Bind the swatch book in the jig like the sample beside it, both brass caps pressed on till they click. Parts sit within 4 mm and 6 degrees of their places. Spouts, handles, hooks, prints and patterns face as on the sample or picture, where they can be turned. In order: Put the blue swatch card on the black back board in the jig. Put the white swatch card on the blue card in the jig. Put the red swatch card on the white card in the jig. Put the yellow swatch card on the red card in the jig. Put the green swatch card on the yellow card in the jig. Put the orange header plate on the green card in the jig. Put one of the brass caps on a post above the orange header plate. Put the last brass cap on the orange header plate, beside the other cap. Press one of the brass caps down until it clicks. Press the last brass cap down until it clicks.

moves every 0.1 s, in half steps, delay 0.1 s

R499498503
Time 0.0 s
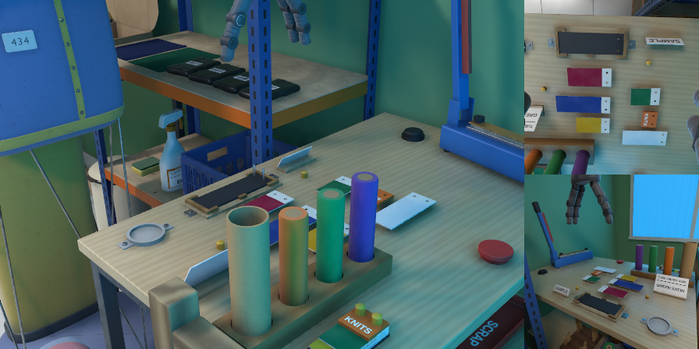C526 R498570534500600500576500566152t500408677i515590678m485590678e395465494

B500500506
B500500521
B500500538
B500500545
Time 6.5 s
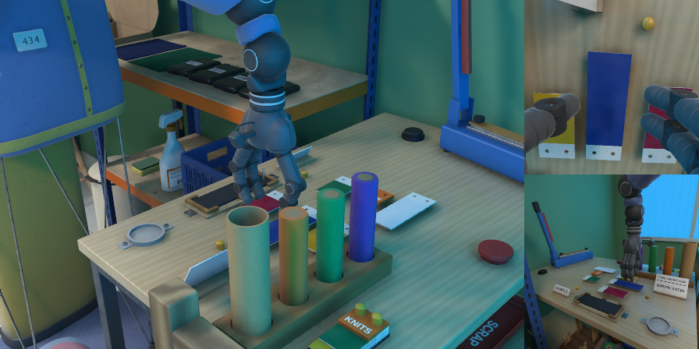C526 R498632488499600501432499573061t500457677i515541678m485541678e402494463

R498530505
R500514504
R500504504
hold
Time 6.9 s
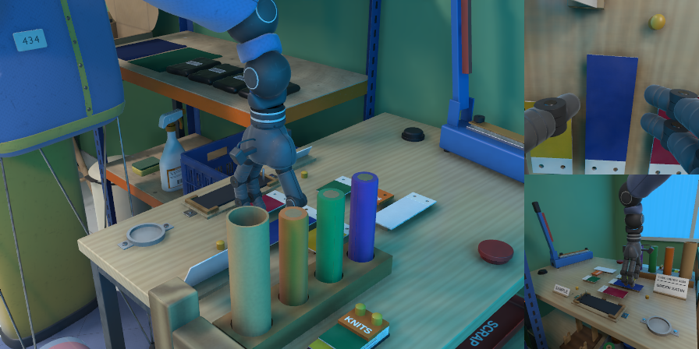C526 R498638488500600500432500573061t500457677i515541678m485541678e404499461

hold
hold
R500510500
R500522500
R500528500
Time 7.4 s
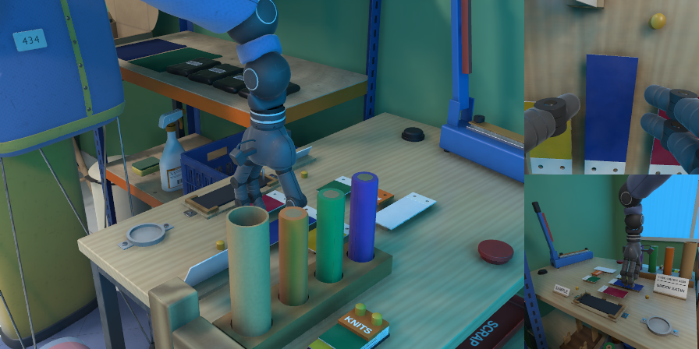C526 R498639488500600500432500573061t500457677i515541678m485541678e404500461

R503524501
R501518502
R499512503
hold
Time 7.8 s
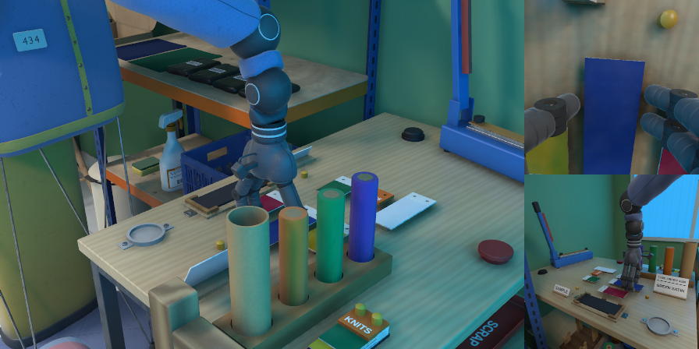C526 R498645487500600500432500573061t500457677i515541678m485541678e406503460

hold
hold
Rt500505500i500495500m500495500
hold
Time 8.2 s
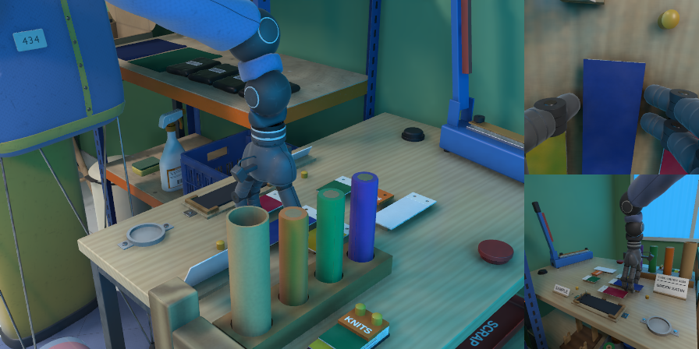C526 R498646487500600500432500573061t500457677i515541678m485541678e406504460

Rt500505500i500495500m500495500
Rt500506500i500495500m500495500
Rt500503500i500498500m500499500
Rt500507498i500496499m500496499
Rt500511497i500492498m500492498
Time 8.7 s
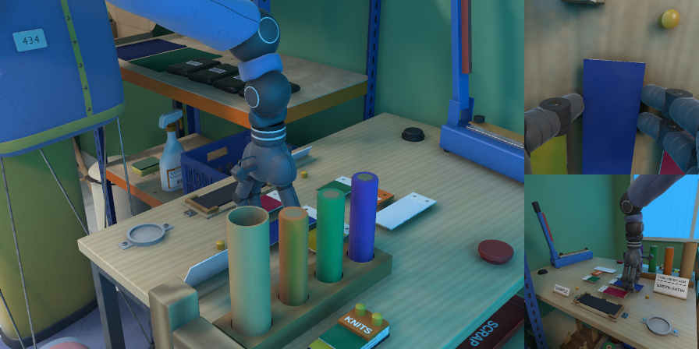C526 R498646487500600500432500573053t500462677i515537678m485537678e406504460

Rt500511497i500491498m500491498
R500488504t500512497i500490498m500490498
R498468507
R491450516e487470505
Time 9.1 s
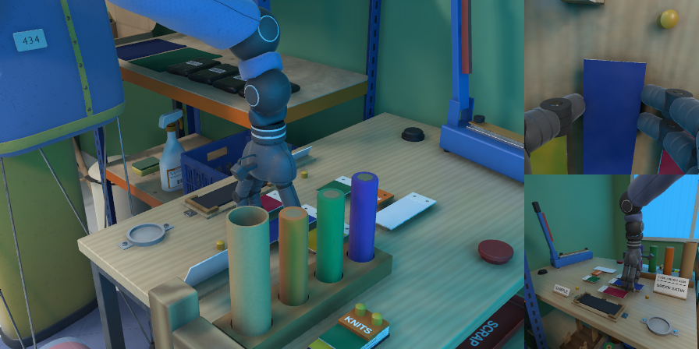C526 R498644487500600500432500573051t500463677i515537678m485537678e406504460

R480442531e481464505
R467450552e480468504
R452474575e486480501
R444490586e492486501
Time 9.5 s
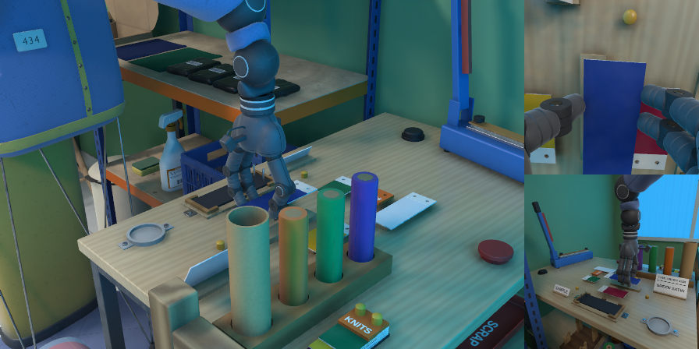C526 R493634495501600500432501573051t500463676i515537678m485537678e401496461

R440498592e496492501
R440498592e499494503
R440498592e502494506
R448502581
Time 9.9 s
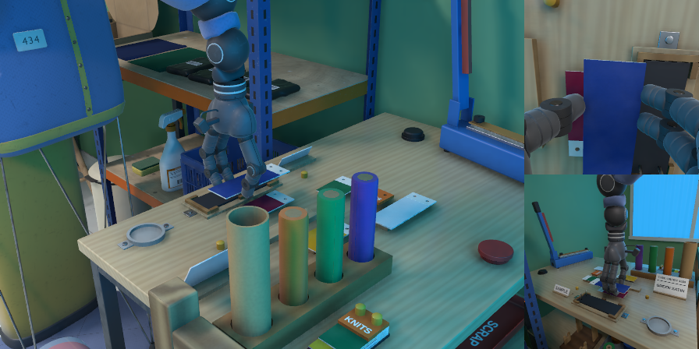C526 R480634515501600499432501573051t500463676i515537678m485537678e400493462

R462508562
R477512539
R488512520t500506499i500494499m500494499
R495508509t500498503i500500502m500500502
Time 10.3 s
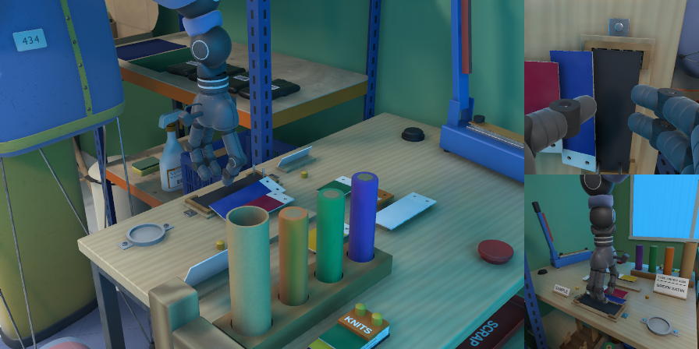C526 R472636526500600500432501573031t500474674i515528676m485528676e402493464

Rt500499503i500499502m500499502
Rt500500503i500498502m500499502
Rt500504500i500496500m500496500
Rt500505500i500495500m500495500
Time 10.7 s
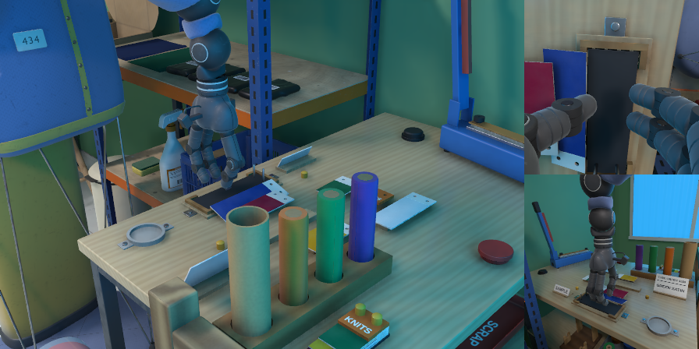C526 R472637526500600500432500573029t500474677i515526678m485526678e403494463

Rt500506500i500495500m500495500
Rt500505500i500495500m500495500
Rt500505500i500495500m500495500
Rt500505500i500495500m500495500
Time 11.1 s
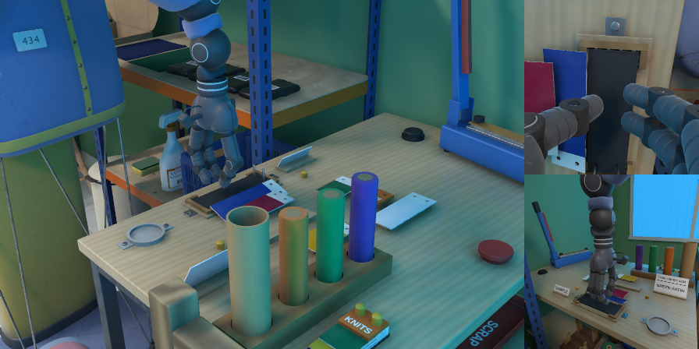C526 R472637526500600500432500573017t500481677i515520678m485520678e403494463

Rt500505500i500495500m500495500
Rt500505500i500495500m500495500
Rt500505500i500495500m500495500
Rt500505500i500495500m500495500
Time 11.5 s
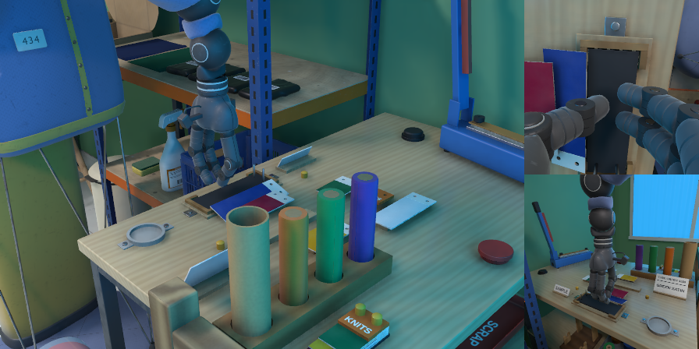C526 R472637526500600500432500573005t500487677i515514678m485514678e403494463

hold
Rt500486505i500513504m500513504
Rt500454508i500545505m500545505
Rt500411492i500579495m500579495
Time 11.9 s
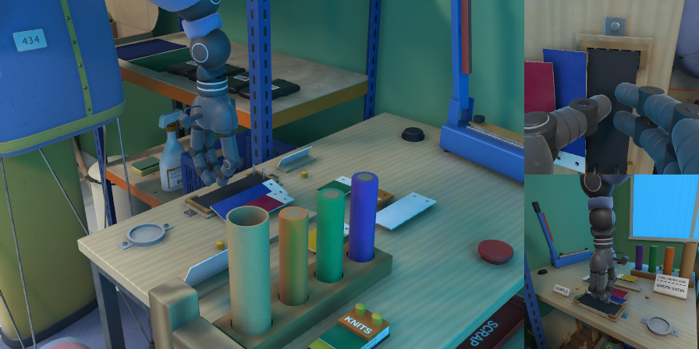C526 R472637526500600500432500573012t500483680i515517681m485518680e403494463

Rt500413480i500589481m500589481
Rt500440477i500565478m500565478
Rt500470481
Rt500487490i500515490m500514490
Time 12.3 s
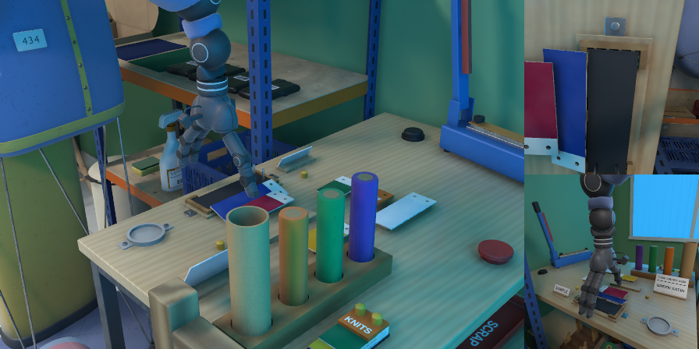C526 R472637526500600500432500573152t500391664i515609667m485609667e403494463

hold
hold
Rm500502499
Rt500506505i500495502m500495502
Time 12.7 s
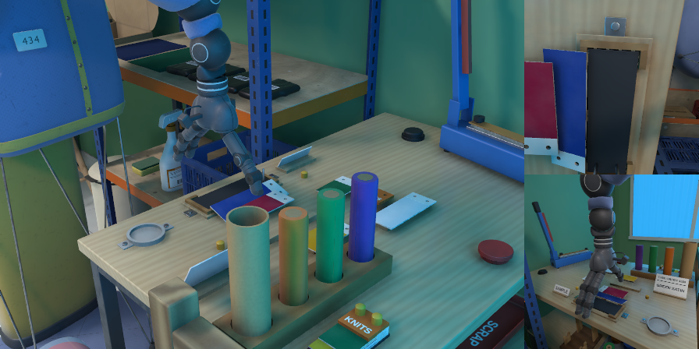C526 R472637526500600500432500573152t500382657i515618660m485617661e403494463

R501498502500492500500t500512511i500487509m500487509
R505498502502484499500t500512510i500487509
R509498501504476499500t500511508i500489508m500489508
R512498497504468500500t500506504i500493505
